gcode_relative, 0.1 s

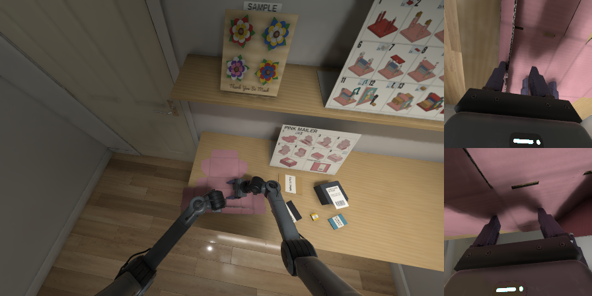R 404 -43 21, 2 65 -76, -100 3 0, 80. L 324 24 70, 6 0 -100, 100 -4 6, 50. Base. Head 0 63. Camera 223 0 945, 45 0 -89, 0 -100 0

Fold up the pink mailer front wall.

T1 G91 G1 X0.0 Y0.0 Z0.0 A0.0 B0.0 C0.0 S80.0
T2 G91 G1 X6.5 Y-0.1 Z-6.3 A0.0 B0.0 C0.0 S49.9
